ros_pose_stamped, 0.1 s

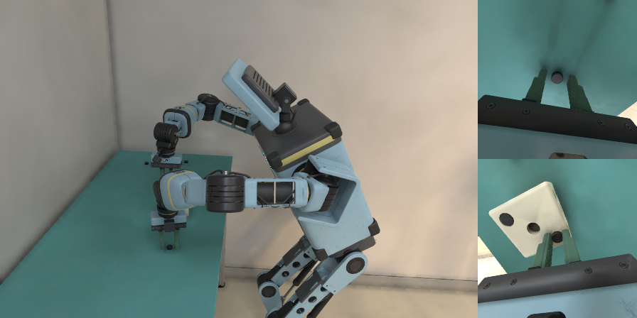R 531 -134 113, 1 -1 -100, 99 -15 1, 18. L 518 138 17, -1 1 -100, -99 -11 1, 36. Base. Camera 477 1219 786, -15 -91 -39, -99 14 5
right_pose: {position: {x: 0.5307, y: -0.1336, z: 0.1127}, orientation: {x: 0.760, y: 0.650, z: -0.002, w: 0.008}}
right_gripper: {position: 0.0184}
left_pose: {position: {x: 0.5180, y: 0.1379, z: 0.0165}, orientation: {x: 0.743, y: -0.669, z: -0.006, w: 0.001}}
left_gripper: {position: 0.0360}
base: {forward: 0.0000, left: 0.0000, turn_left: 0.000}

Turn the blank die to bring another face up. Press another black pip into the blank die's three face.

right_pose: {position: {x: 0.5307, y: -0.1334, z: 0.1129}, orientation: {x: 0.760, y: 0.650, z: -0.002, w: 0.008}}
right_gripper: {position: 0.0284}
left_pose: {position: {x: 0.5180, y: 0.1380, z: 0.0167}, orientation: {x: 0.743, y: -0.669, z: -0.006, w: 0.001}}
